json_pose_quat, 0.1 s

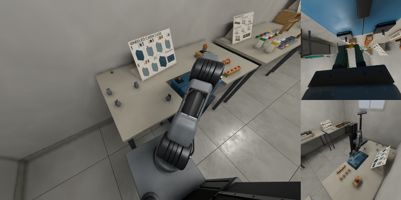R 379 -581 109, -1 -70 -71, 100 -2 0, 22. Base. Head -27 52. Camera 7 131 609, 55 -28 -79, -46 -89 0
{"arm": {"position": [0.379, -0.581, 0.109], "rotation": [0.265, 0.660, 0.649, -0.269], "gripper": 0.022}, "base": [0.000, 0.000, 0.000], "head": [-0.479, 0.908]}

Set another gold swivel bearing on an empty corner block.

{"arm": {"position": [0.363, -0.614, 0.110], "rotation": [0.258, 0.683, 0.623, -0.279], "gripper": 0.000}, "head": [-0.478, 0.908]}
